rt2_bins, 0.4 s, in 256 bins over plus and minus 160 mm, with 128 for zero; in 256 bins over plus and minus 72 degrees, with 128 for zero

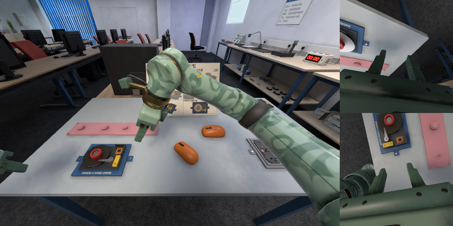R 492 3 162, 11 42 -90, 97 -25 0, 49. L 478 361 123, 40 14 -91, 1 99 15, 48. Base. Camera 223 -22 428, 77 -20 -61, -26 -97 0

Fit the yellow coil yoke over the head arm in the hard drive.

1 128 128 128 128 128 128 142 128 128 128 128 128 128 143 128 128 128
